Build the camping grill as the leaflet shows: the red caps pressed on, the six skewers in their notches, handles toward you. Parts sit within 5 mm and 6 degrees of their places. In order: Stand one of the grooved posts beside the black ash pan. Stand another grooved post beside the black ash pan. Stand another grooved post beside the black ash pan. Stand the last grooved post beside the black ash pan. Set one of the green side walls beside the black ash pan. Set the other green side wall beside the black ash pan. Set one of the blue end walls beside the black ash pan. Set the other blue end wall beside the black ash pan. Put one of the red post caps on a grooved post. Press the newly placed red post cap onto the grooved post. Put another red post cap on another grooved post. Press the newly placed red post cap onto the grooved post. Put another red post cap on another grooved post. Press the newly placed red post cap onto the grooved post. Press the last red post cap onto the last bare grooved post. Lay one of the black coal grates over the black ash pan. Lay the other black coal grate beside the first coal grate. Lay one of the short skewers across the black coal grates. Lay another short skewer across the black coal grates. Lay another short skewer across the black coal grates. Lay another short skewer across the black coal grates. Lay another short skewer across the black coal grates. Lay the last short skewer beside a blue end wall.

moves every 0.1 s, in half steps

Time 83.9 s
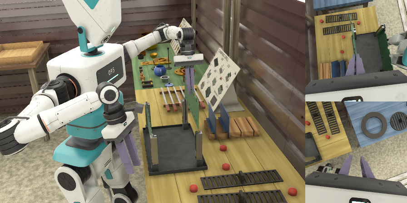C525 R482667473522597491461500408034e399621454 L540661603503594467401500490003e513612695

L501498498
L501502498
L503504499e497494501
L500504500
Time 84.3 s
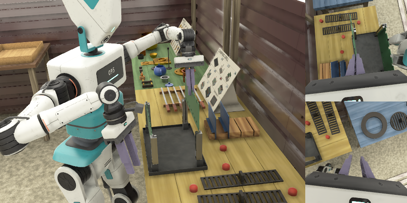C525 R482667473522597491461500408034e399621454 L541663603503594466400500490003e513612695

L500502500
L499504502
L500504500
L498502499
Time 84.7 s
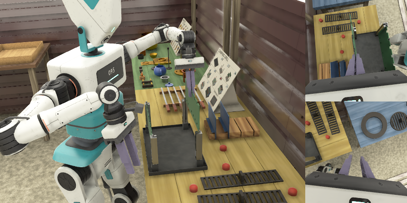C525 R482667473522597491461500408034e399621454 L541665603503594466401500490003e513612695

hold
L497496501
L499494502498500499500
hold
